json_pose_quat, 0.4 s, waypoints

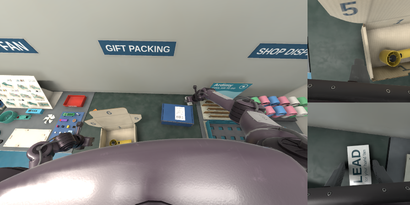R 571 -384 818, 35 3 -93, 9 -100 0, 61. L 278 382 936, 20 -4 -98, -22 -98 -1, 0. Base. Head -6 60. Camera 120 -7 1638, 49 -5 -87, -10 -99 0
{"right": {"position": [0.571, -0.384, 0.818], "rotation": [0.009, -0.982, -0.043, -0.181], "gripper": 0.061}, "left": {"position": [0.278, 0.382, 0.936], "rotation": [0.009, 0.988, -0.110, 0.103], "gripper": 0.000}, "base": [0.000, 0.000, 0.000], "head": [-0.100, 1.051]}

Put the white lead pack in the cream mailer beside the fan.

{"right": {"position": [0.572, -0.384, 0.818], "gripper": 0.055}, "left": {"gripper": 0.004}, "head": [-0.099, 1.050]}
